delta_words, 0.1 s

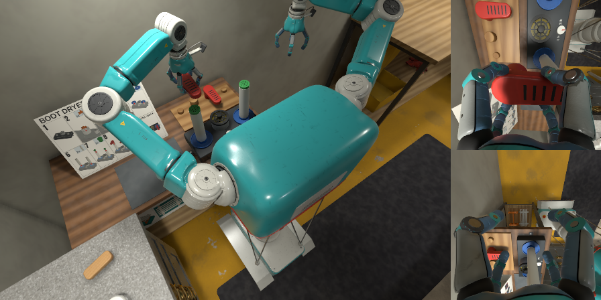R 237 613 882, 1 100 0, -21 0 -98, 87, tips 0 -50 123, 50 0 123, 0 50 123, -50 0 123. L -173 585 659, 0 100 8, 98 1 -21, 66, tips 0 39 122, 41 0 123, 0 -41 122, -39 0 123. Base. Camera 914, -5 85 53, 100 6 0

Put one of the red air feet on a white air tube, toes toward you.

R right 0 open 1t500500500i500500500m500500500r500500500 L right 5 up 3 near 32 tipnear 1 ccw 1 close 15t500469487i456500480m500544480r543500478 B500500500
